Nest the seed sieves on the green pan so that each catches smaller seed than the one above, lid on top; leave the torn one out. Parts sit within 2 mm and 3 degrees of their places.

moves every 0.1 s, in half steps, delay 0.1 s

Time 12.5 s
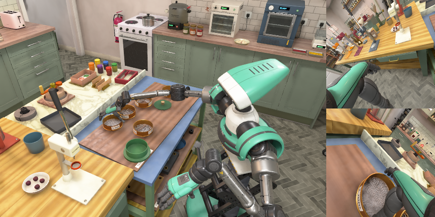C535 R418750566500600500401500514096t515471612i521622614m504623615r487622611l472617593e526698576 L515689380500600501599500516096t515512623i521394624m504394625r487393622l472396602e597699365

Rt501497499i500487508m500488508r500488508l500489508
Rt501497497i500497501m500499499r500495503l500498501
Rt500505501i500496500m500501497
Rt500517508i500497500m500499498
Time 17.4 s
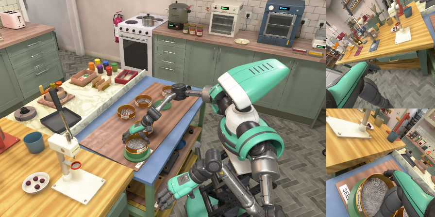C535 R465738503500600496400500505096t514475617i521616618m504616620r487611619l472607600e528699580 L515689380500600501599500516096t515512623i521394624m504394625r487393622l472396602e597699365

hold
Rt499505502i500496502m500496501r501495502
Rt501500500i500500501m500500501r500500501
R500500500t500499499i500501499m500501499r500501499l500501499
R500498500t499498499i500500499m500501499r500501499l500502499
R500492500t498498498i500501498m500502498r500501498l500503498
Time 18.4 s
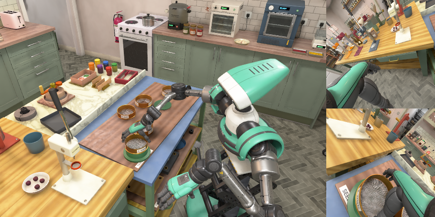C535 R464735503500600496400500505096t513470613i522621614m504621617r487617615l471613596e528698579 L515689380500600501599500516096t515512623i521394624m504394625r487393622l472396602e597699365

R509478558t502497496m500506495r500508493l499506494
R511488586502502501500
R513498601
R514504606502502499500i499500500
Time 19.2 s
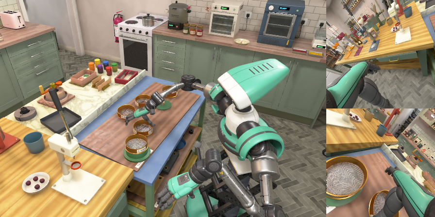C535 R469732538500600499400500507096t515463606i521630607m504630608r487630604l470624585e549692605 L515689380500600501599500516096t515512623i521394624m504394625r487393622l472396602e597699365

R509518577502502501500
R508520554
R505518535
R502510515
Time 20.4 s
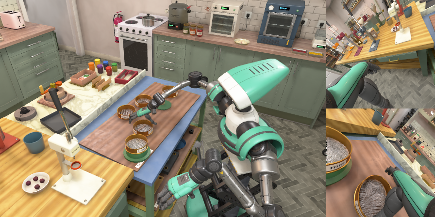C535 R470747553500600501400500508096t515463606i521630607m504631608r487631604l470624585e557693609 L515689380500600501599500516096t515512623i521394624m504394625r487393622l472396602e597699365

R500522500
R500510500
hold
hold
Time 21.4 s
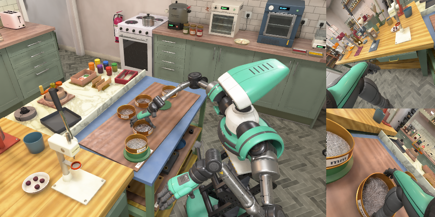C535 R470750553500600501400500508096t515473614i521619616m504619618r487620613l472613596e557693609 L515689380500600501599500516096t515512623i521394624m504394625r487393622l472396602e597699365

Rt500497497i500496501m500499499r500494504l500499501
Rt500505501i500495501m500501497
Rt500515506i500495501m500502497
R500500500t500517507i500494502m500496500
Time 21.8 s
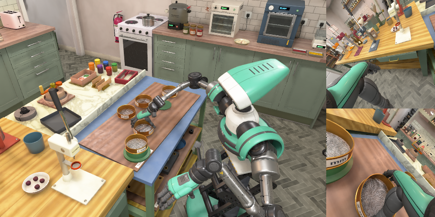C535 R470750553500600501400500508096t515470613i521615619m504616619r487612619l472608600e557693609 L515689380500600501599500516096t515512623i521394624m504394625r487393622l472396602e597699365

R500496500t500514506i500488506m500491504r500496501l500499501
R498490499t499513505i500485507m500489505r501494502l500496503
R498480499t497512504m500489504
R501466498499500502500m500491502
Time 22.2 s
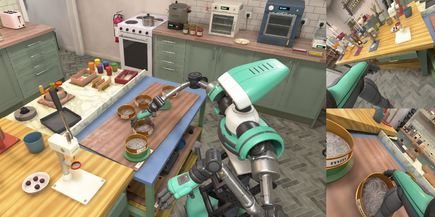C535 R470749553500600501400500508096t517476617i521617618m504616620r487612619l472607600e557693609 L515689380500600501599500516096t515512623i521394624m504394625r487393622l472396602e597699365

R502450494
R500432485501500504500
R497416472501498504500
R495410457500498506500
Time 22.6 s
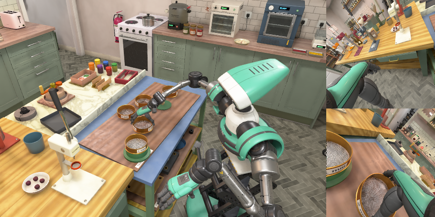C535 R470740551499600501400499508096t516476617i521617619m504616620r487612619l472606601e557692609 L515689380500600501599500516096t515512623i521394624m504394625r487393622l472396602e597699365

R493416442500498506500t496513504i499486505r501495502
R493430429500498506500
R490444418500496506500
R490458410500496506500t496512504r501493502e437498449
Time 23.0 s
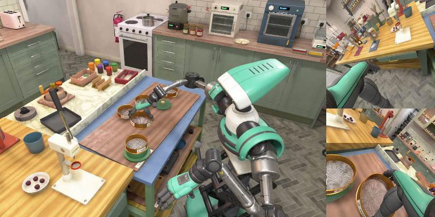C535 R469723540494600501400494507096t516476617i521617618m504616620r487612619l472606601e549691604 L515689380500600501599500516096t515512623i521394624m504394625r487393622l472396602e597699365

R490472404500498506500
R490484408500498506500
R492494419501498504500
R494500440501498504500
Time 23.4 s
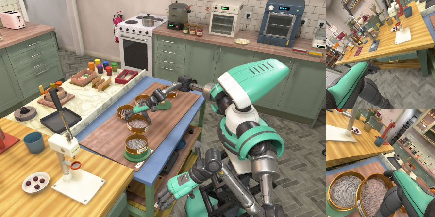C535 R467717521490599501401490505096t516476617i521616619m504616620r487612619l472606601e536691593 L515689380500600501599500516096t515512623i521394624m504394625r487393622l472396602e597699365

R497502460
R498500479t495512504i500488505m501492502
hold
hold
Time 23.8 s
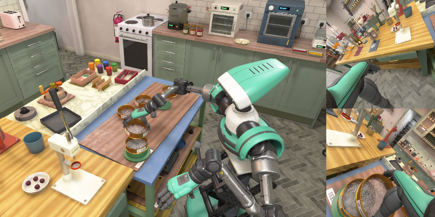C535 R465717511488599501401488504096t515476617i521616619m505616620r487612619l472606601e530692585 L515689380500600501599500516096t515512623i521394624m504394625r487393622l472396602e597699365

hold
R500506477498500501500
R498514456
R498524454498500501500t497511503i499488504r501492502
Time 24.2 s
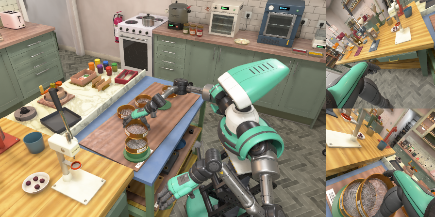C535 R465718508488599500401488504096t514476617i522616619m505616620r487612619l472606601e529693583 L515689380500600501599500516096t515512623i521394624m504394625r487393622l472396602e597699365

R500528471496500501500
R502528486
R503526497
R504516501501500498500
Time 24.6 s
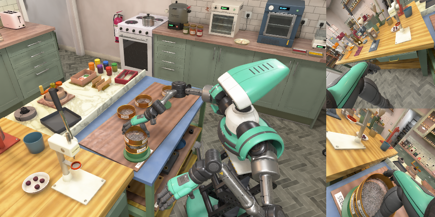C535 R465723503487599498401488505096t515476617i521616618m505616620r487612619l472606601e528695580 L515689379500600501599500516096t515512623i521394624m504394625r487393622l472396602e597699365

R504508501499500496500
R501506498498500491500
R498506499499500489500t497509503i498488505m500491503r501491503
R496506501499500489500
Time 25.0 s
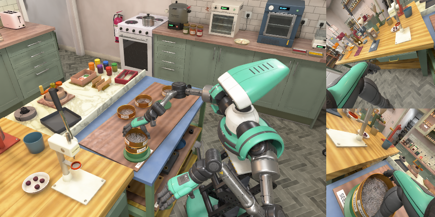C535 R466727503492600497400492505096t515476617i521616618m505616620r487612619l472606601e528696580 L515689380500600501599500516096t515512623i521394624m504394625r487393622l472396602e597699365

R496504501501500490500
R496506501500500492500
R498506499500498494500
hold
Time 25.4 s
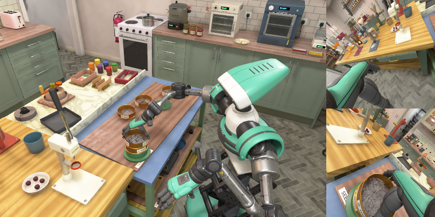C535 R465728503499600497400499504096t516476617i521616619m504616621r487611619l472606601e527696579 L515689380500600501599500516096t515512623i521394624m504394625r487393622l472396602e597699365

hold
Rt501507503i499492503m500494501r501493502
Rt498502501i500497501m500498500r500498501
R500498500t499500500i500501500m500501500r500501500
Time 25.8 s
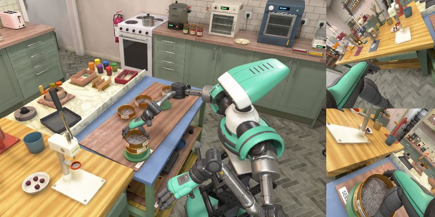C535 R465728503499600497400499504096t517475617i521617618m504616621r487611619l472606601e527696579 L515689380500600501599500516096t515512623i521394624m504394625r487393622l472396602e597699365

R500496500t498499499i500501499m500501499r500502499l500502499
R500490500t499498499i500501499m500502499r500502498l500503498
R500484500t501497498i500502498m500502498r500502498l500503497
R502474501t500496496i500506496m500505496r500507495l500507495
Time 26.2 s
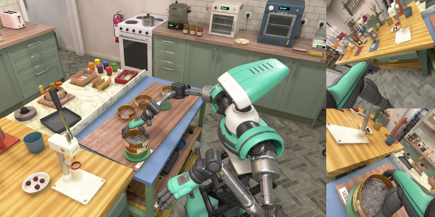C535 R465727503499600497400499504096t516473616i521619617m504618619r487614618l472608600e527695579 L515689380500600501599500516096t515512623i521394624m504394625r487393622l472396602e597699365

R502470507t498493493i500509492m500509492r501510493l499512490
R510474532500502500500t498493492i500510491m500510491r501512490l498515486
R518484561500504500500t500495495m500508493l498510490
R529494591500508500500t500497497i500503497r500507494
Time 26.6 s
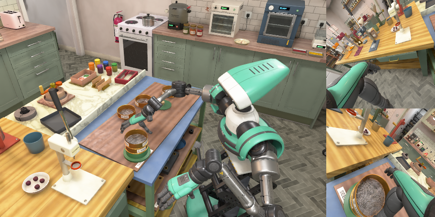C535 R467722509499600497400499505096t515465607i521630607m504629610r488627608l470622587e529693583 L515689379500600501599500516096t515512623i521394624m504394625r487393622l472396602e597699365

R532500607501510498500t500499499l499503496
R535502612501512498500
R533504611501514498500
R534506609501514498500
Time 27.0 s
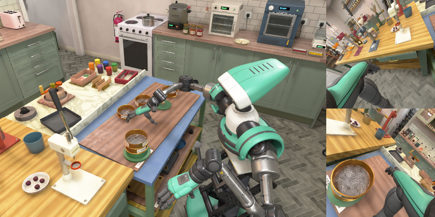C535 R473722528499600497401499512096t515464606i521630607m504631608r488631605l470624585e539692596 L515689380500600501599500516096t515512623i521394624m504394625r487393622l472396602e597699365

R533506611501512498500
R535506612500512500500
R535506612502512501500
R535506612502512499500
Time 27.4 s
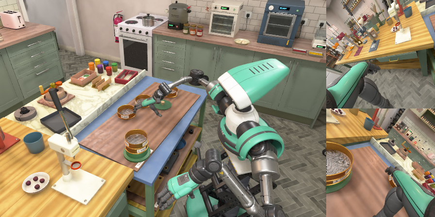C535 R480724552499600497402499521096t515464606i521630607m504631608r488631605l470623585e558688610 L515689380500600501599500516096t515512623i521394624m504394625r487393622l472396602e597699365

R534506609501514498500
R534508609500514500500
R533508611500512500500e592468511
R535508612501512498500e588474506
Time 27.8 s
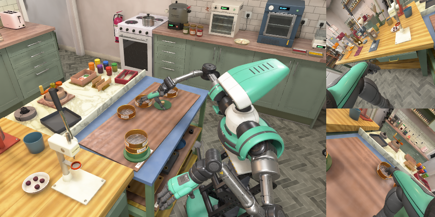C535 R488725578499600498405500531096t515464606i521630607m504631608r488631605l470623585e583679617 L515689380500600501599500516096t515512623i521394624m504394625r487393622l472396602e597699365

R533508611501514498500
R533508611502514501500
R536512610502512501500
R536510610500512500500
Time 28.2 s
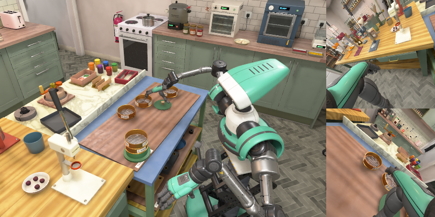C535 R495727601499600499408500540096t515464606i521630607m504631608r488631605l470623585e599673617 L515689380500600501599500516096t515512623i521394624m504394625r487393622l472396602e597699365

R533510611500512500500e548490491
R533510611500514500500e542496491
R534510609502514501500e529496492
R534512609502512499500e525496492
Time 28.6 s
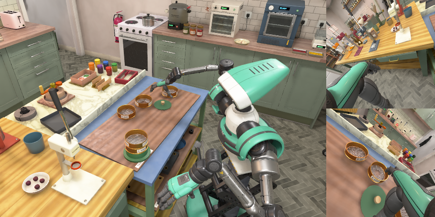C535 R502730624499600499412500548096t515464606i521630607m504631608r488631605l470623585e608672615 L515689380500600501599500516096t515512623i521394624m504394625r487393622l472396602e597699365

R534510609502512501500e518498495
R533512611500512500500e511500497
R533514611500514500500e504502499
R534514609502514501500e498504501
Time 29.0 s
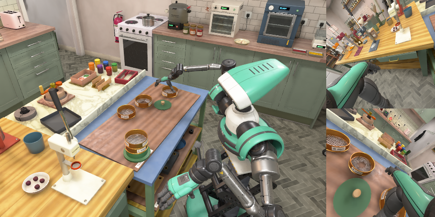C535 R509732647499600499417500556096t515464606i521630607m504631608r488631605l470623585e611672614 L515689380500600501599500516096t515512623i521394624m504394625r487393622l472396602e597699365

R532514607502512501500e495510503
R529514595502510499500e488510505
R525514580502510499500e488512505
R517514557502508501500
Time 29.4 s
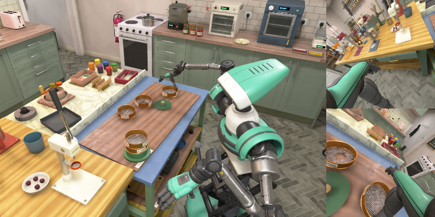C535 R515735667500600500422500562096t515464606i521630607m504631608r488631605l470623585e609674615 L515689380500600501599500516096t515512623i521394624m504394625r487393622l472396602e597699365

R512512539
R505506518500502500500
R502502507
R500500500
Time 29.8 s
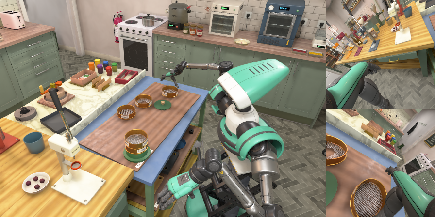C535 R516737672500600499423500564096t515464606i521630607m504631608r488631605l470623585e607675616 L515689380500600501599500516096t515512623i521394624m504394625r487393622l472396602e597699365

hold
hold
hold
R501522496
R503544490502500501500
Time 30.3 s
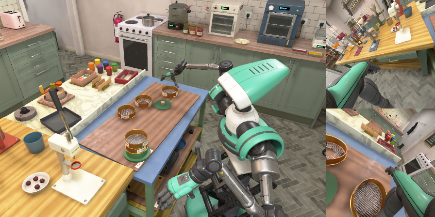C535 R516737672500600500423500564096t515464606i521630607m504631608r488631605l470623585e607675616 L515689380500600501599500516096t515512623i521394624m504394625r487393622l472396602e597699365

R503552490
R503544497
R501534498
R500522500
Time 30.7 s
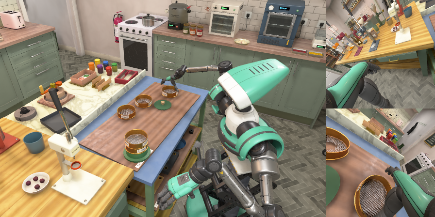C535 R517746671499600500423499564096t515464606i521630607m504631608r488631605l470623585e607675616 L515689380500600501599500516096t515512623i521394624m504394625r487393622l472396602e597699365

R500510500
hold
hold
Rt500503503i500496503m500496503r500497503l501497504
Rt500508507i500491507m500491507r500492507l502492509
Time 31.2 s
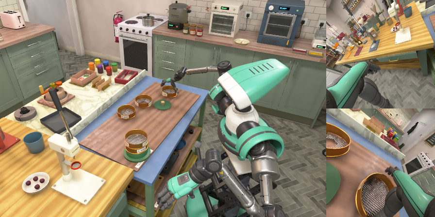C535 R517749671499600500423499564096t515464606i521630607m504631609r488631605l470623586e606675616 L515689380500600501599500516096t515512623i521394624m504394625r487393622l472396602e597699365

Rt500512509i500488510m500487510r500488510l502489511
Rt500510508i500489509m500488509r500487509l501488510
Ri500488508m500488508r500487508l500489508
Rt500497498m500496502r500493504l500496503
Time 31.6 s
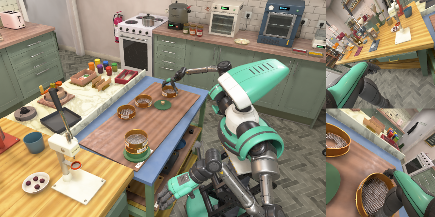C535 R517749671499600501423499564096t515473615i521618617m504618619r488617616l472608600e606675616 L515689380500600501599500516096t515512623i521394624m504394625r487393622l472396602e597699365

Rt500500499i500496501m500499499r500498502l500504497
Rt500509504i500496501m500500498
R501502498t501516507i500495501m500497499
R501498498i500494502m500496501
